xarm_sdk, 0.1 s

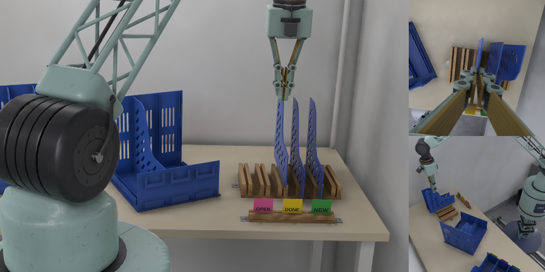R 118 -921 277, 0 0 -100, -82 -57 0, 2. Base. Camera -585 537 693, 52 -79 -33, -83 -56 3
arm.set_servo_cartesian([117.8, -921.5, 276.6, 179.9, -0.3, -55.1])
arm.set_gripper_position(8)
base.move(0.0, 0.0, 0.0)

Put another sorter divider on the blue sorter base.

arm.set_servo_cartesian([130.8, -909.0, 327.1, 180.0, 0.2, -54.1])
arm.set_gripper_position(0)
base.move(0.1, 0.0, 0.0)
